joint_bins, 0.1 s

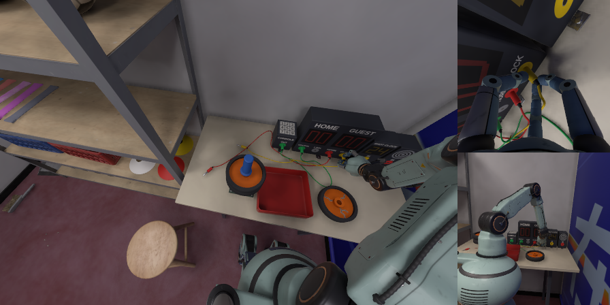R joints 36 47 109 124 36 26, 522 -281 815, 71 1 -71, -71 0 -71, 13, tips 0 -19 145, 8 11 146, -5 10 146. Torso joints 272. Base. Camera 40 223 1506, 50 10 -86, 20 -98 0

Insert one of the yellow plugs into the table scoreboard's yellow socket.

129 126 130 128 128 128 56 128 128 128 129 129 128 126 128 128 128 128 128 128
